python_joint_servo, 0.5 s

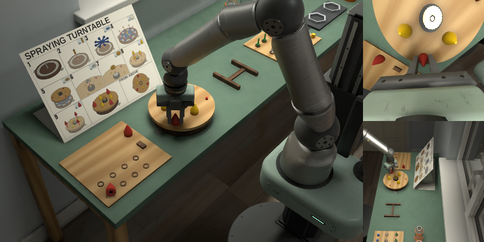R joints 37 20 -37 122 17 43 51, 189 -382 63, 0 0 -100, -70 71 0, 26. Torso joints 357. Camera 882 282 978, -53 -49 -69, -68 73 1
arm.servo_j([0.637, 0.345, -0.646, 2.134, 0.302, 0.751, 0.889])
arm.gripper.move(0.026)
torso.move(0.357)

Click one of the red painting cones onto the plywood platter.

arm.servo_j([0.659, 0.381, -0.624, 2.144, 0.337, 0.715, 0.858])
arm.gripper.move(0.000)
torso.move(0.355)
